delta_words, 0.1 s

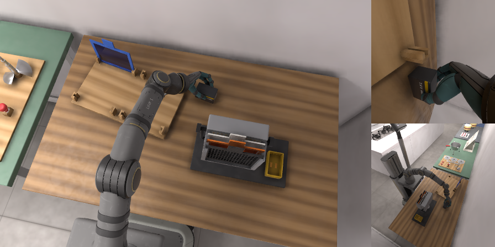R 72 882 456, 66 70 -27, 38 0 93, 35, tips 13 14 104, 17 61 105, 3 61 105. Base. Camera 923, 0 94 35, 100 0 0

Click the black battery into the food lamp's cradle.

R right 1 up 33 tipaway 0 close 15t501514497i500491498m500494498 B500500500
